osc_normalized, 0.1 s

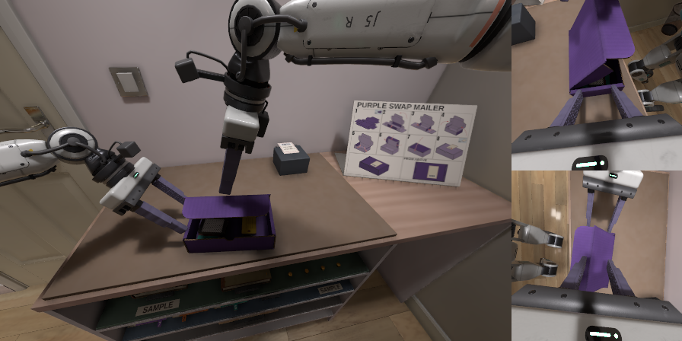R 446 73 205, 7 27 -96, 99 7 9, 50. L 445 196 78, 5 -60 -80, -100 -8 0, 70. Base. Camera 156 2 436, 81 2 -59, 3 -100 0

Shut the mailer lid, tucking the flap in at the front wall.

[-0.002, 0.000, 0.073, 0.010, 0.005, -0.070, 0.47, 0.000, 0.000, 0.000, 0.000, 0.000, 0.000, -0.09, 0.000, 0.000, 0.000]
